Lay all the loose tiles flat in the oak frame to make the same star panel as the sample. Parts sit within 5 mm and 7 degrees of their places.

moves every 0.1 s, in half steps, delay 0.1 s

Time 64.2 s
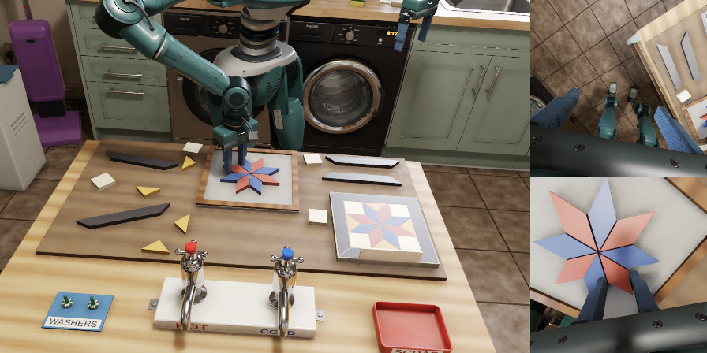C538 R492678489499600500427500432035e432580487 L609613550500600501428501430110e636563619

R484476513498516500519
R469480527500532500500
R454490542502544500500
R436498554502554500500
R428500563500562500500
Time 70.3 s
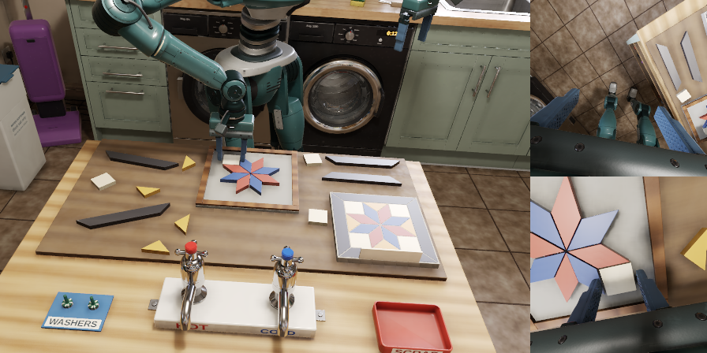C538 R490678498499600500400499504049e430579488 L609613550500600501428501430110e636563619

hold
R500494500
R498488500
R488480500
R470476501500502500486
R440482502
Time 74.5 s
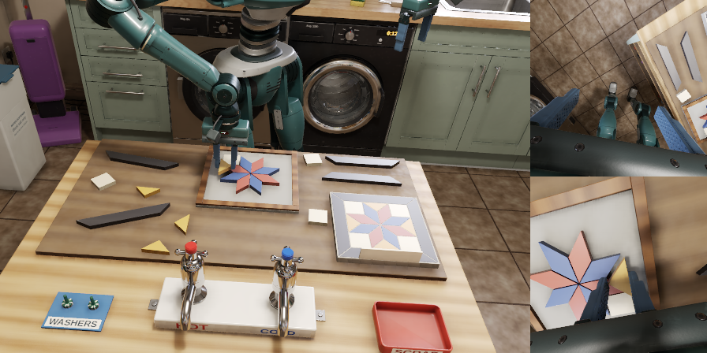C538 R487674484499600500400499504030e427576490 L609613550500600501428501430110e636563619

hold
R500502500
R498508500500498500500
R500514502
R502514502
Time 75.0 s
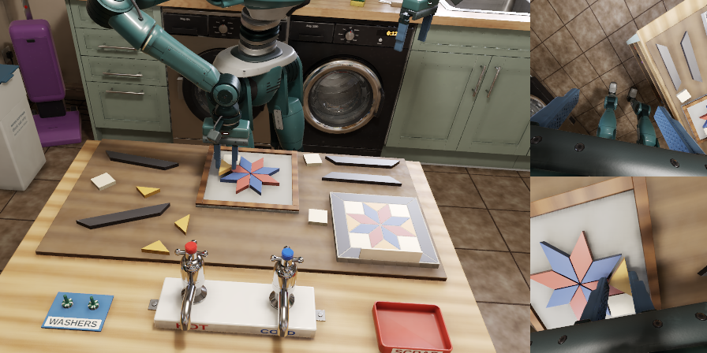C538 R487675484499600499400499504030e427576490 L609613550500600501428501430110e636563619

R502512500
R502510500
R502508500
R502506500
R500504500502500500510
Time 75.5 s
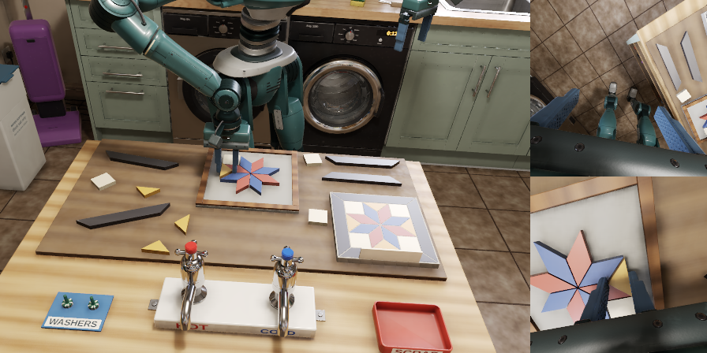C538 R487678484499600499400499504030e429578489 L609613550500600501428501430110e636563619

R500500500502500500505
R500500500500500500500
hold
R500500502
R500494500
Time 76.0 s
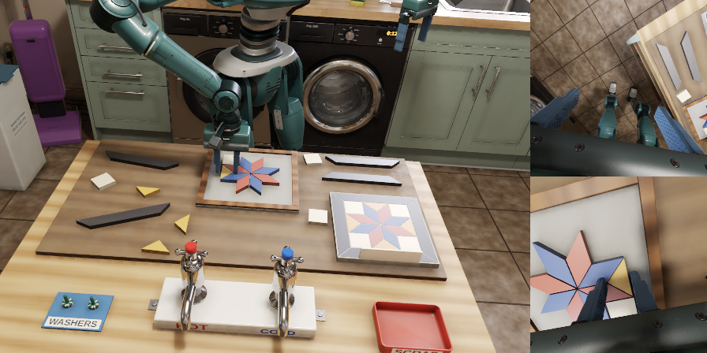C538 R488678484499600500400499504035e429578489 L609613550500600501428501430110e636563619

R498488498
R496480492
R491476482500500500506
R483480463
R472490445
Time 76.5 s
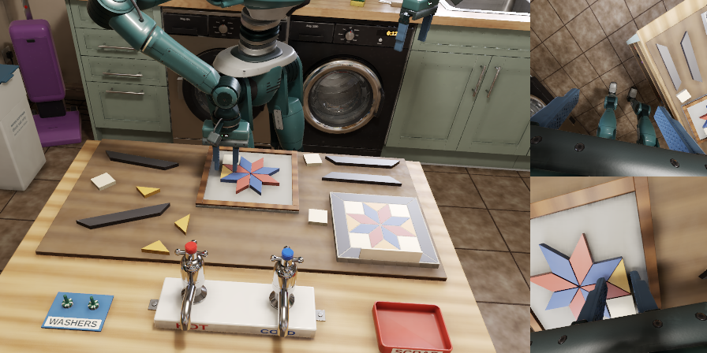C538 R487675482500600500400500504035e427576490 L609613550500600501428501430110e636563619

R463496429
R457500418500498500500
R453500412
R455500410
R455500412
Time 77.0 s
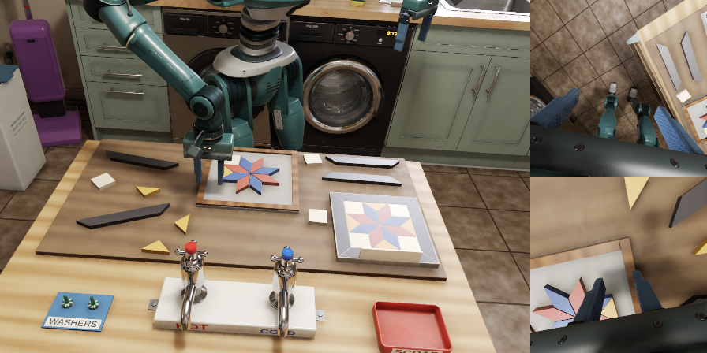C538 R477673464500600500400500503041e424574492 L609613550500600501428501430110e636563619

R457502414
R459502423
R466504435498498502500
R476502455
R485502473
